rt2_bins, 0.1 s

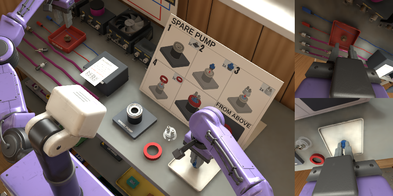R 427 -112 36, 0 0 -100, 0 -100 0, 11. L 494 609 104, 0 0 -100, 29 -96 0, 32. Base. Camera -89 -376 1076, 44 41 -79, 70 -72 2

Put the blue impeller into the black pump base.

0 128 128 130 128 128 128 255 128 128 128 128 128 128 169 128 128 128
